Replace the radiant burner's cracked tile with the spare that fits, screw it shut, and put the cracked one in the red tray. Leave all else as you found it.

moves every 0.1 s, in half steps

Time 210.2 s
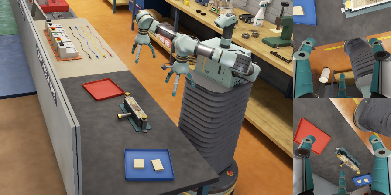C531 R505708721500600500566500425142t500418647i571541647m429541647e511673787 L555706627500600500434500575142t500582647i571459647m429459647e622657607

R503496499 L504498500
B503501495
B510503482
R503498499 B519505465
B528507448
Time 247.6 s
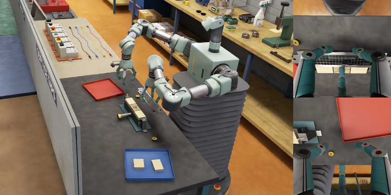C531 R482749717500600500510500599077t500453646i540523647m460523647e505682783 L525752667499600500581501442064t500538646i533484646m461477647e547713603

L564582525500500500500i491500498e512584511
L547594518e518588508
R504498498 L534586513e521584507
L521570507e519566506
L512550502e517548503
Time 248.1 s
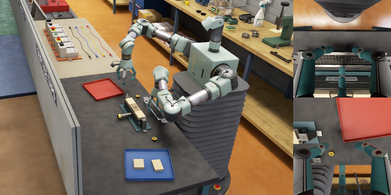C531 R482749717500600500510500599077t500453646i540523647m460523647e505681783 L533770670499600500581501442064t500538646i532484646m461477647e550730605

L506534501i491499498
L503520499t500497499i495499499m507505499
Lt500501500i500501500m501500500
L501502498t500502500i502500500m499499500
Lt500503500i503499500m498499500
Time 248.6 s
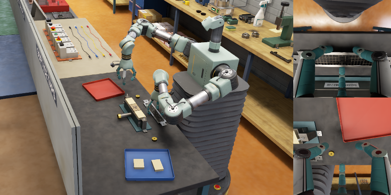C531 R482748717500600500510500599077t500453646i540523647m460523647e505681783 L534774670498600500581501442067t500540646i534484646m459476647e552735606

Lt500503500i503497500m497499500
Lt500509501i509493501m494496500
Lt500512501i512491501m491495500
Lm495497500
Lt500506500i506495500m499500500
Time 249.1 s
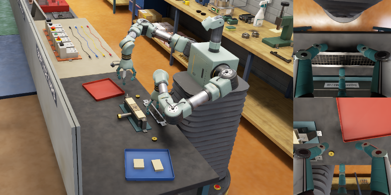C531 R482749717500600500510500599077t500453646i540523647m460523647e505681783 L534774670498600500581501442091t500552647i545475647m452472647e552735606

hold
hold
hold
Rt500501500i499500500 L504476498i500499500
R505498496 L503454490t500496500i496502500m503502500
R508498477 L502428469500502500500t500495500i495502500m504502500
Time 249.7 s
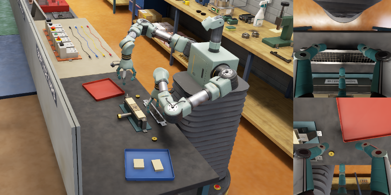C531 R482749717500600500510500599077t500454647i540524647m460523647e505681783 L534770669498600500581501442089t500552647i545474647m454474647e551732605

R515498453 L502416444500504500500t500495500
R522496421 L503408419500504500500t500495500i496502500m504502500
R529496397 L504408405500504500500m504502500
R535496379 L505420395500504500500i496502500
R539498372 L506438386500506500500t500494499i491505499m508505499
